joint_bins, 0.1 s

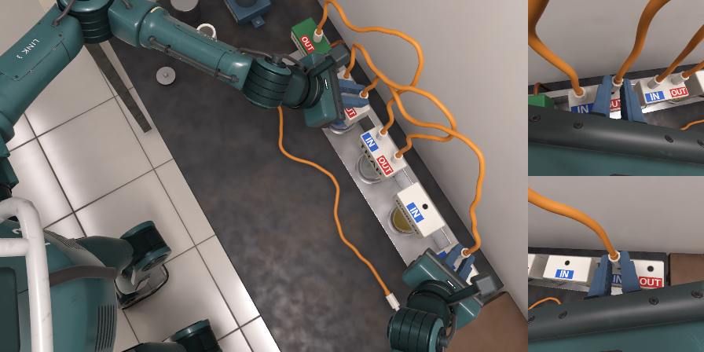R joints 73 53 -81 96 49 -44 41, 634 -233 205, 74 21 -64, 27 -96 0, 13. L joints 72 32 -79 92 39 -55 48, 636 82 207, 73 -25 -64, -35 -94 -3, 13. Torso joints 419. Base. Camera 320 -148 1140, 11 20 -97, 87 -50 0

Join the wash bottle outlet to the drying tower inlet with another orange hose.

127 127 128 127 127 129 129 0 129 129 125 127 127 131 130 1 128 128 128 128
